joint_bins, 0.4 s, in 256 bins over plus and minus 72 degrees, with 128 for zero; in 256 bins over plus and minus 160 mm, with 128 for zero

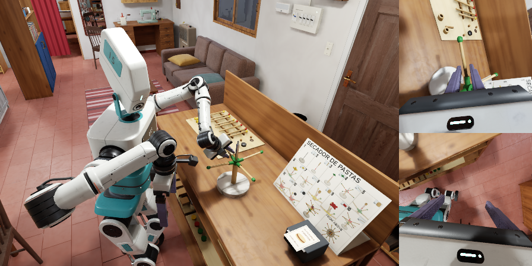R joints 0 116 31 122 -51 99 -137, 295 -327 290, 0 0 -100, 0 -100 0, 128. L joints 116 3 -115 96 84 -100 -154, 506 117 178, 44 57 -70, 69 28 66, 26. Torso joints 378. Base. Camera 449 -853 949, -8 82 -56, 99 11 1

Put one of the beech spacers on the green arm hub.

128 128 128 128 128 128 128 255 133 126 130 128 134 126 129 51 128 128 128 128
